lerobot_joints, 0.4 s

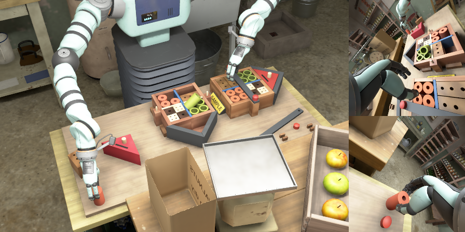R joints 72 55 -72 45 84 -50 48, 685 -446 79, 0 0 -100, 94 -34 0, 31, tips 13 16 104, 20 60 105, 6 59 106. L joints 90 79 -87 122 95 -44 28, 456 161 179, 0 -1 -100, -63 78 0, 39, tips 13 -13 105, 20 -65 105, 5 -65 105. Torso joints 248. Base. Camera 1480 -457 1107, -68 25 -69, 38 93 -4
{"right_j1.pos": 71.7, "right_j2.pos": 55.2, "right_j3.pos": -71.9, "right_j4.pos": 45.1, "right_j5.pos": 84.4, "right_j6.pos": -50.5, "right_j7.pos": 48.1, "right_grip.pos": 38, "right_thumb_x.pos": 12.9, "right_thumb_y.pos": 16.5, "right_thumb_z.pos": 104.5, "right_index_x.pos": 20.1, "right_index_y.pos": 60.3, "right_index_z.pos": 105.1, "right_middle_x.pos": 5.8, "right_middle_y.pos": 59.2, "right_middle_z.pos": 105.6, "left_j1.pos": 89.8, "left_j2.pos": 78.7, "left_j3.pos": -87.1, "left_j4.pos": 122.3, "left_j5.pos": 94.8, "left_j6.pos": -43.7, "left_j7.pos": 28.1, "left_grip.pos": 49, "left_thumb_x.pos": 12.7, "left_thumb_y.pos": -13.0, "left_thumb_z.pos": 104.5, "left_index_x.pos": 20.3, "left_index_y.pos": -64.7, "left_index_z.pos": 105.5, "left_middle_x.pos": 5.2, "left_middle_y.pos": -65.2, "left_middle_z.pos": 105.2, "t1.pos": 247.6, "forward.pos": 0.0, "left.pos": 0.0, "turn_left.pos": 0.0}

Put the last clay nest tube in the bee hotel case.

{"right_j1.pos": 73.3, "right_j2.pos": 58.7, "right_j3.pos": -71.3, "right_j4.pos": 50.7, "right_j5.pos": 84.9, "right_j6.pos": -54.4, "right_j7.pos": 50.9, "right_grip.pos": 17, "right_thumb_x.pos": 13.9, "right_thumb_y.pos": 28.8, "right_thumb_z.pos": 102.2, "right_index_x.pos": 19.1, "right_index_y.pos": 55.2, "right_index_z.pos": 104.2, "right_middle_x.pos": 5.1, "right_middle_y.pos": 53.3, "right_middle_z.pos": 103.2, "left_j1.pos": 89.8, "left_j2.pos": 78.8, "left_j3.pos": -87.1, "left_j4.pos": 122.4, "left_j5.pos": 94.8, "left_j6.pos": -43.7, "left_j7.pos": 28.2, "left_grip.pos": 48, "left_thumb_x.pos": 12.4, "left_thumb_y.pos": -12.5, "left_thumb_z.pos": 104.5, "left_index_x.pos": 20.3, "left_index_y.pos": -64.4, "left_index_z.pos": 105.5, "left_middle_x.pos": 5.2, "left_middle_y.pos": -65.3, "left_middle_z.pos": 105.2, "t1.pos": 247.7, "forward.pos": 0.0, "left.pos": -0.1, "turn_left.pos": 0.0}
